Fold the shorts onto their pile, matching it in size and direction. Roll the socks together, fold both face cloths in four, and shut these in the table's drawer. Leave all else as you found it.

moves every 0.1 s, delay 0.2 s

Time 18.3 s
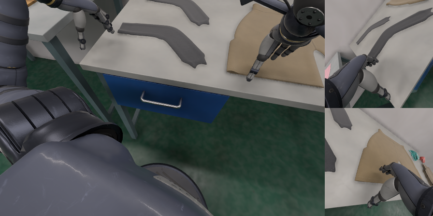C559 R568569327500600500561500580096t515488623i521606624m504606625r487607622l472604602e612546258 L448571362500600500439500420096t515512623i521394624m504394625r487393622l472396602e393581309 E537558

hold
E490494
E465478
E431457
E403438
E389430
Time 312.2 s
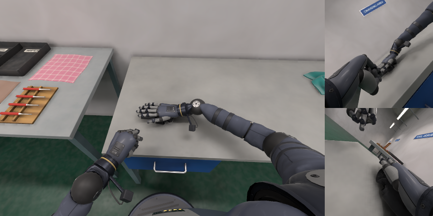C552 R493652346449586502414449503029t556604574i527643597m504653602r482645597l460623585e595608295 L480626310530577557464564432000t521456580i518452625m506457575r490460566l478462560e416626201 E488552

R500500500
hold
hold
R500501500499500500500
R500502500
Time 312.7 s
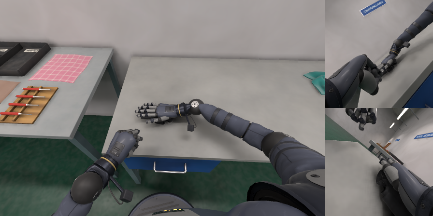C552 R492652346449586503414449504029t556604574i527643597m504653602r482645597l460623585e595608295 L480626310530577557464564432000t521456580i518452625m506457575r490460566l478462560e416626201 E488552

R499503500
R499504500500500501500
R499505500
R499505500
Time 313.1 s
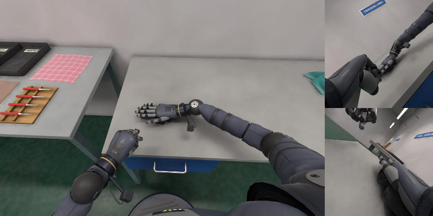C552 R492653346449586502414449504029t556604574i527643597m504653602r482645597l460623585e594609295 L480626310530577557464564432000t521456580i518452625m506457575r490460566l478462560e416626201 E488552

R499504499
hold
R500501500
R500501500
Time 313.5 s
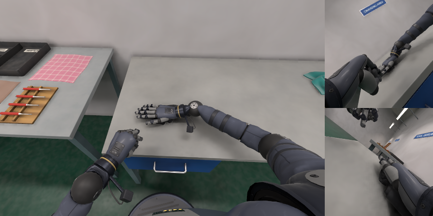C552 R491655346448585502415448504029t556604574i527643597m504653602r482645597l460623585e593610294 L480626310530577557464564432000t521456580i518452625m506457575r490460566l478462560e416626201 E488552

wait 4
R498500500t499501500
R495500500
R492500501
R490500501
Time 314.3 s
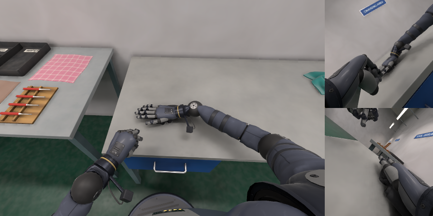C552 R491655346448586502415448504029t556604574i527643597m504653602r482645597l460623585e593610294 L480626310530577557464564432000t521456580i518452625m506457575r490460566l478462560e416626201 E488552

R490500500
R490501500t501500500
R490500500
R490500500t501499500
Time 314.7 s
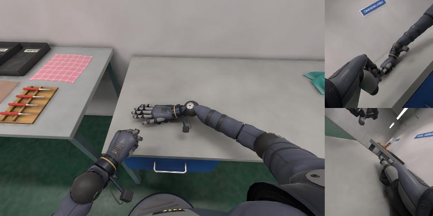C552 R487655346448586502415448504029t555604574i527643597m504653602r482645597l460623585e590611296 L480626310530577557464564432000t521456580i518452625m506457575r490460566l478462560e416626201 E488552

R490500501
R490500501e494498506
R490500500501500499500t497501501e494498506
R490501500e494500504
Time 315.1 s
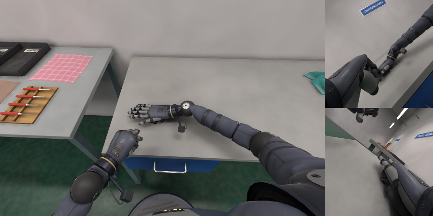C552 R482655346448585502415448504030t558603574i527643597m504653602r482645597l460623585e587612297 L480626310530577557464564432000t521456580i518452625m506457575r490460566l478462560e416626201 E488552

R492500500500500500500
R495500501t501500500
Rt500500499
Rt500500499
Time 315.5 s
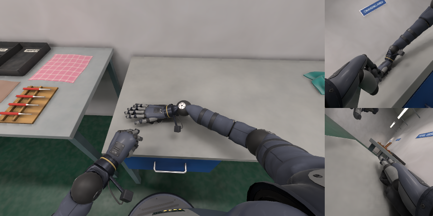C552 R478655347449586502414449504029t555604575i527643597m504653602r482645597l460623585e584611299 L480626310530577557464564432000t521456580i518452625m506457575r490460566l478462560e416626201 E488552

hold
Rt498501500
R500499500t500501500
R500492499t498501500
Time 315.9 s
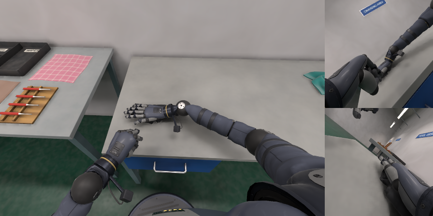C552 R478655347449586502414449504030t556603574i527643597m504653602r482645597l460623585e584611299 L480626310530577557464564432000t521456580i518452625m506457575r490460566l478462560e416626201 E488552

R500483499t501499500
R501474500t500499500
R503467501500500499500
R506464501500500497500
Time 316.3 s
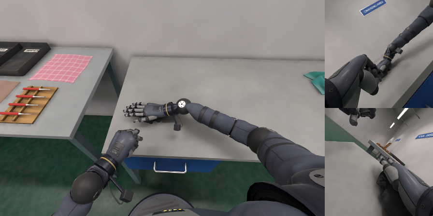C552 R478650346449586502414449504029t555604574i527643597m504653602r482645597l460623585e585610300 L480626310530577557464564432000t521456580i518452625m506457575r490460566l478462560e416626201 E488552

R509463502500500495500t499501500e515472516
R511465503499500494500t501500500e514470516
R514466505499500493500t500501500
R517468505499500492500t501500500
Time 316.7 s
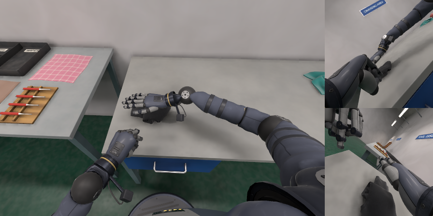C552 R481636347453588503412453504029t555604574i527643597m504653602r482645597l460623585e591600306 L480626310530577557464564432000t521456580i518452625m506457575r490460566l478462560e416626201 E488552

R519471505499500492500
R517478504500499493500
R512486503500499496500
R506493502500500498500
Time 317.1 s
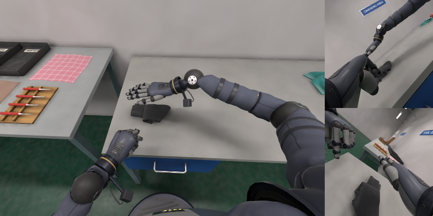C552 R488622349463593502407463505029t556604574i527643597m504653602r482645597l460623585e597589310 L480626310530577557464564432000t521456580i518452625m506457575r490460566l478462560e416626201 E488552

hold
hold
hold
hold
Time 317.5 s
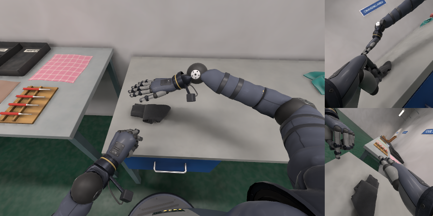C552 R492618350467594502406467504029t556604574i527643597m504653602r482645597l460623585e599585311 L480626310530577557464564432000t521456580i518452625m506457575r490460566l478462560e416626201 E488552

Rt510492505i499496505m500498503r500500501
Rt522467521i497485515m500487512r501495506l501499502
Rt514438538i495476520m500475518r503485513l504494507
Rt480415544i495470520m500463518r504476518l508488512
Rt442415529m500467511r504477514l509487512
Rt446445512i499487507r502483509
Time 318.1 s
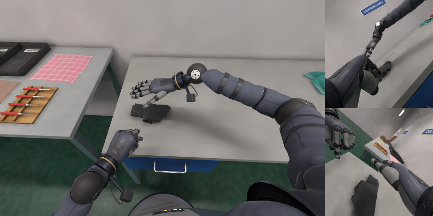C552 R492618350467594502406467504039t572585587i525634607m504645610r483642601l461622586e598585311 L480626310530577557464564432000t521456580i518452625m506457575r490460566l478462560e416626201 E488552

Rt467471498r501485506
Rt490490497l502495504
R501500500t495504500i500496501m499495500r500490502l502493504
R505502500500500499500t497515501i500489501m499487500r500487500l502489506
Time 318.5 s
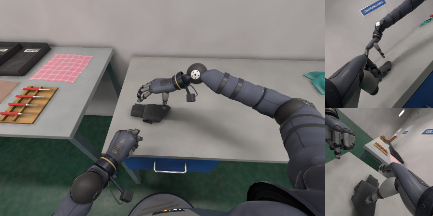C552 R492618350467594502406467504096t522494625i521607624m505608625r487615619l470609599e598585311 L480626310530577557464564432000t521456580i518452625m506457575r490460566l478462560e416626201 E488552

R509505500499500498500t498516501i500489500m500487500r500488500
R514510500499500497500t500512500i500491499m500488500r500488500
R517513501500500496500t500511500i500491499m500488500r500488500l500493503
R518516502500500496500t500512500i500488500m500488500r500488500l500486503
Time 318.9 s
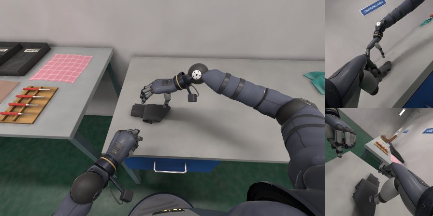C552 R494619350469595501405469504077t515502625i521594626m504596625r487597621l472598606e600585310 L480626310530577557464564432000t521456580i518452625m506457575r490460566l478462560e416626201 E488552

R516518501500500496500t500512500i500487500m500488500r500488500l500482502
R513520501500500496500i500488500m500489500r500489500l501486501
R511520502500500496500t500502500i500499500m500499500r500494500l500496500
R507516501499500496500i500498500m500498500l500498500
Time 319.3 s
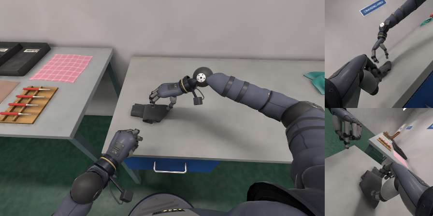C552 R501625350473596501404473504053t515514625i521583625m504583625r487583622l472586609e603586308 L480626310530577557464564432000t521456580i518452625m506457575r490460566l478462560e416626201 E488552

R504511500t500501500i500498500r500498500
R502506500t500507499i500494500m500496500
Rt500502500i500499500m500499500
Rt500507499i500497500m500498500
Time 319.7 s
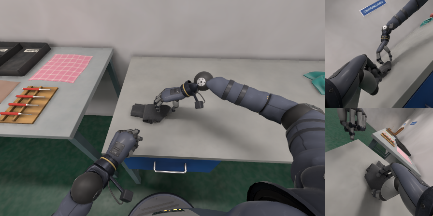C552 R505634351479598500402479504042t515519625i521575625m504576625r487575622l472576609e603587307 L480626310530577557464564432000t521456580i518452625m506457575r490460566l478462560e416626201 E488552

Rt500497500i500501500
R499500500t500497500
R499505501
R499510501501500500500
R500512500e499501500
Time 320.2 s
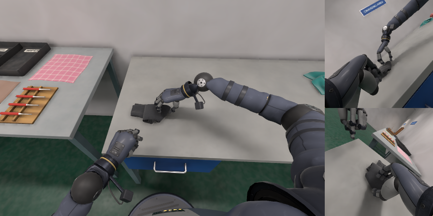C552 R505634351479598500402479504037t515521624i521573625m504573625r487574622l472576609e603587307 L480626310530577557464564432000t521456580i518452625m506457575r490460566l478462560e416626201 E488552

R500511500
R500506501
hold
hold
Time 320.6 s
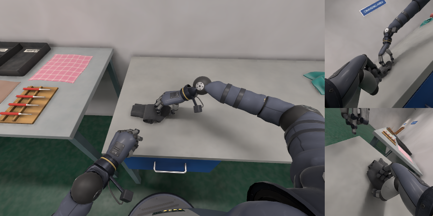C552 R505639351479598501402479504038t515520624i521573625m504573625r487574622l472576609e602588306 L480626310530577557464564432000t521456580i518452625m506457575r490460566l478462560e416626201 E488552

hold
R500501499
R500503499
R499503500
R499503500
R499504500
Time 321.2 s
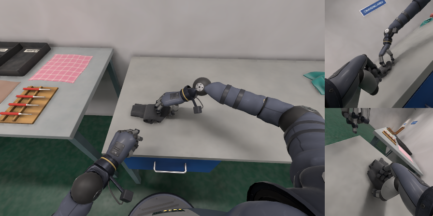C552 R505640351479598501402479504038t515520624i521573625m504573625r487574622l472576609e602589306 L480626310530577557464564432000t521456580i518452625m506457575r490460566l478462560e416626201 E488552

R499505500
hold
R500504500
R500504500500500500500
hold
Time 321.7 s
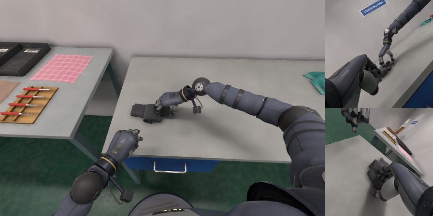C552 R505640351479598501402479504038t515520624i521573625m504573625r487574622l472576609e602589307 L480626310530577557464564432000t521456580i518452625m506457575r490460566l478462560e416626202 E488552

hold
R499504500t500504500i500495500m500495500r500495500l500495500
R498503500
R496503500i500495500m500495500r500495500l500495500
R495502500t500503500i500495500m500495500r500495500l500495500
R496502500t500503500i500495500m500495500r500495500l500495500
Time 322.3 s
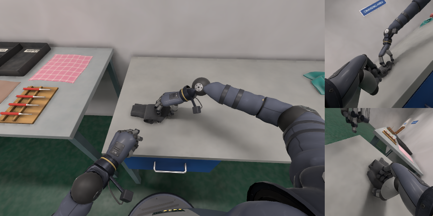C552 R504640351480598501402479504031t515523624i521569625m504569625r487569622l472572609e602589307 L480626310530577557464564432000t521456580i518452625m506457575r490460566l478462560e416626201 E488552

R496502500t500503500i500495500m500496500r500495500l500495500
R496502500t500503500i500495500m500496500r500495500l501495500
R496502500t500504500i500495500m500496500r500495500l501494500
R497502500i500495500m500496500r500495500l500495500
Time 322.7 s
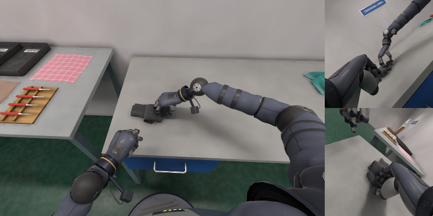C552 R502640351479598501402479504022t515526624i521563625m504563625r487563622l472566609e600589307 L480626310530577557464564432000t521456580i518452625m506457575r490460566l478462560e416626201 E488552

R498502500t500504500i500495500m500496501r500495500l500495500
R498503500t500504500i500495500m500496501r500495500l500495500
Rt500505500i500495500m500496500r500495500l500495500
R500504500t499505500i500494500m500495500r500495500l500495500
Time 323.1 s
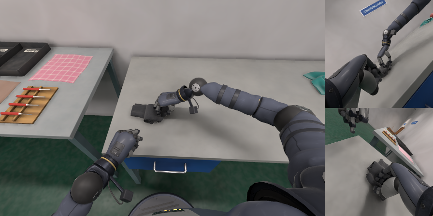C552 R501640351479598501402479504014t515529624i521558625m504558625r487558622l472560609e600590308 L480626310530577557464564432000t521456580i518452625m506457575r490460566l478462560e416626201 E488552

Rt499506500i500494500m500495500r500494500l500494500
Rt499507500i500492499m500495500r500494500l500494500
R501505500t500508499i500493498
Rt500509498i500494498
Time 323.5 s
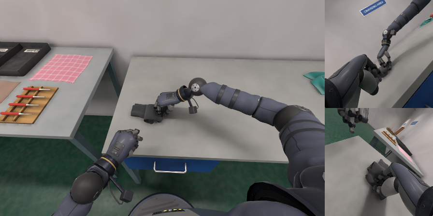C552 R501640352479598502402479504008t515531625i521554627m504554626r487552622l472553610e599590308 L480626310530577557464564432000t521456580i518452625m506457575r490460566l478462560e416626202 E488552

Rt500514496i499491497m500495498
Rt500516495i499490496m501494497
R503504500499500498500t501519494i498488496m501493497
R506502500499500497500t501520493i498488495
R511499500499500496500t501520493i498487495
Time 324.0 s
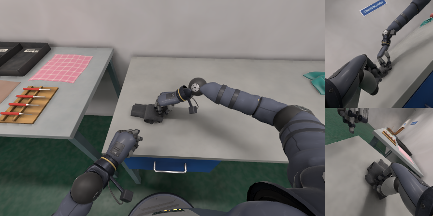C552 R501640352479598502402479504004t516534625i522552626m504553626r487548622l472549609e599590308 L480626310530577557464564432000t521456580i518452625m506457575r490460566l478462560e416626202 E488552

R517496500499500495500
R520493500499500495500
R520492500499500495500
R519493500500500495500
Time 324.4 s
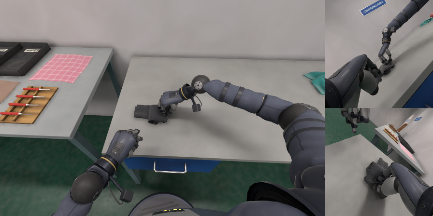C552 R507639351485599500401485504003t515533625i520550625m504552626r487548622l472549609e601588308 L480626310530577557464564432000t521456580i518452625m506457575r490460566l478462560e416626201 E488552

R519492499500500495500
R519491499500500495500
R519491499500500494500
R518491499499500493500
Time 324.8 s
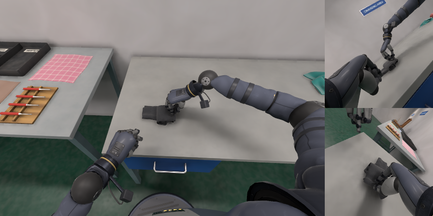C552 R516635351492600500400492505003t515533625i520550625m504552626r487548622l472549609e606583306 L480626310530577557464564432000t521456580i518452625m506457575r490460566l478462560e416626201 E488552

R517490500499500493500
R513489500499500492500
R505488499499500490500
R495488500499500488500
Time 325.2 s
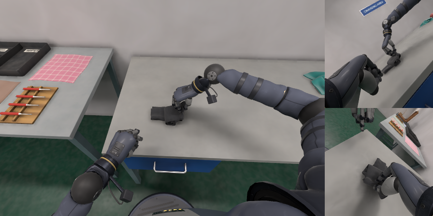C552 R524631351503600499400503505002t515533625i520550625m504551626r487548622l472549609e610579305 L480626310530577557464564432000t521456580i518452625m506457575r490460566l478462560e416626201 E488552

R487489501500500487500
R483492501500500486500
R482493501499500486500
R480494501499500487500e469491522
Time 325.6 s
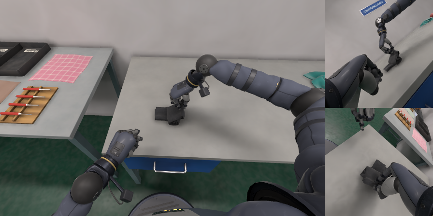C552 R522626351521598499402521505002t515533625i520550625m504551626r487548622l472549609e604576311 L480626310530577557464564432000t521456580i518452625m506457575r490460566l478462560e416626201 E488552

R478496501500499488500
R479497501500499489500
R484499500500500492500
R491499500500500496500
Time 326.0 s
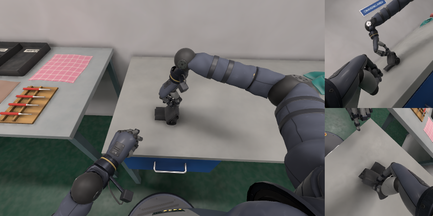C552 R514624351539592498408539504002t515533625i520550625m504551626r487548622l472549609e590572321 L480626310530577557464564432000t521456580i518452625m506457575r490460566l478462560e416626201 E488552

R497499500
hold
hold
hold
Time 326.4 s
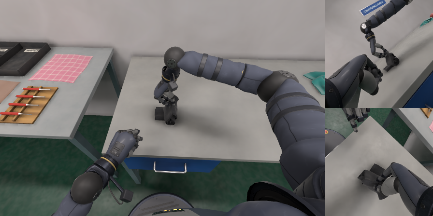C552 R510623351545589498411545504002t515533625i520550625m504551626r487548622l472549609e583571324 L480626310530577557464564432000t521456580i518452625m506457575r490460566l478462560e416626201 E488552

hold
hold
R496501500500500498500
R491501500500500495500
R486502500500500493500
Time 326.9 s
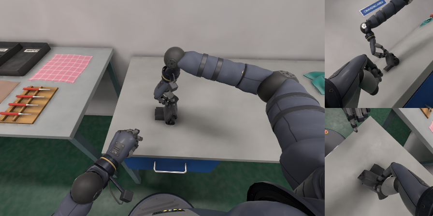C552 R510623351544590498411545504002t515533625i520550625m504551626r487548622l472549609e583572324 L480626310530577557464564432000t521456580i518452625m506457575r490460566l478462560e416626201 E488552

R483503500500500491500
R482504500500500490500
R482504501500500490500
R483506501500500491500
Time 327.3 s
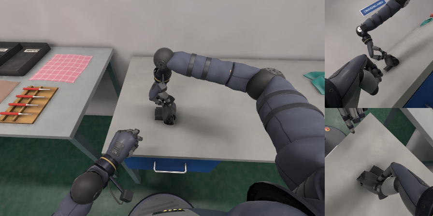C552 R506624351552586497415552504002t515533625i520550625m504551626r487548622l472549609e574571327 L480626310530577557464564432000t521456580i518452625m506457575r490460566l478462560e416626201 E488552

R484508500500500492500
R485510500500500492500
R486511501500500493500
R488512501500499493500
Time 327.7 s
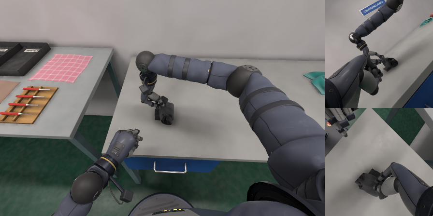C552 R498627351565576497424565503002t515533625i520550625m504551626r487548622l472549609e559571329 L480626310530577557464564432000t521456580i518452625m506457575r490460566l478462560e416626201 E488552

R489514500500499493500
R491516500500500493500
R493516500500500493500
R495512500500500495500
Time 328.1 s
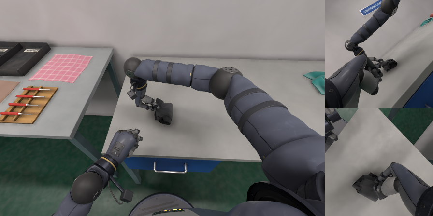C552 R493632352573568497432573503002t515533625i520549625m504551626r487548622l472549609e547572328 L480626310530577557464564432000t521456580i518452625m506457575r490460566l478462560e416626201 E488552

R497508500500500497500
R499504500
hold
hold
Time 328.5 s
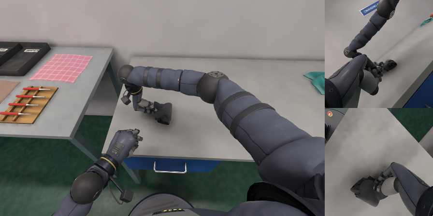C552 R491637352579562496438579503002t515533625i520549625m504551626r487548622l472549609e539574326 L480626310530577557464564432000t521456580i518452625m506457575r490460566l478462560e416626201 E488552

hold
Rt501518494i500492497m500497498r500501500l500502500
R501498501500500502500t501508497i501503500m500506500r500509500l499508501
R501496501500500503500t500496499i501515502m500513500r499519500l499519501
R500494500501500504500t500491499i500516500m500513499r500520500l500521500
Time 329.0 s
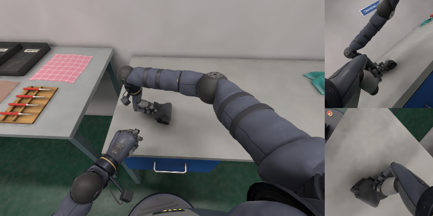C552 R491637352578562497438578503002t515533625i521549625m504551625r487548622l472550609e539574326 L480626310530577557464564432000t521456580i518452625m506457575r490460566l478462560e416626201 E488552

R497494500501500506500t500489500i500520500m500513500r501513500l501514499
R494496500500500507500t500493500m500508500
R492498500500500507500t500498500i500506499e504497502
R490499500500500508500i500500499m500501500
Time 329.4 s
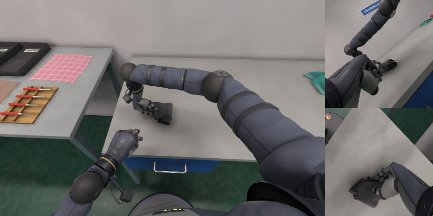C552 R490635352574567497433574503024t515526624i521564626m504565625r487568622l472570610e543574327 L480626310530577557464564432000t521456580i518452625m506457575r490460566l478462560e416626201 E488552

R489499500500500509500l501500500
R489500500500500510500i500499500
R490499501501500510500
R490498501501500511500
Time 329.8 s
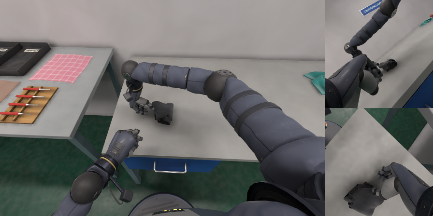C552 R485635352564577497423564503031t515524624i521570625m504570625r488569622l472572609e545573328 L480626310530577557464564432000t521456580i518452625m506457575r490460566l478462560e416626201 E488552

R490494500500500512500
R491491500500500513500
R494485500501500515500
R498480500501500516500
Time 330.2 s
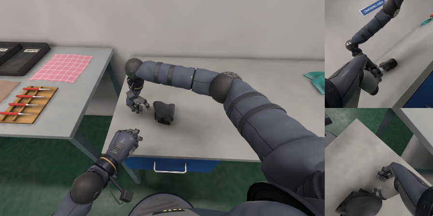C552 R479633352550587498413550504030t515524624i521569626m504570625r488569622l473572609e549575328 L480626310530577557464564432000t521456580i518452625m506457575r490460566l478462560e416626201 E488552

R502477500500500516500
R505477499500500515500
R504486500500500509500
hold
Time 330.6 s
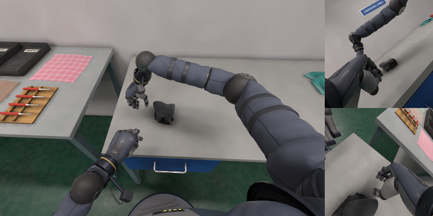C552 R478626353530595499405530504030t515524624i521569626m504570625r488569622l473571609e560576327 L480626310530577557464564432000t521456580i518452625m506457575r490460566l478462560e416626201 E488552

R500500500
hold
R501499500500501500500t500499500i500501500m500501500r500501500l500501500 L499499501
R504495502501504501500 L496495506498499501500
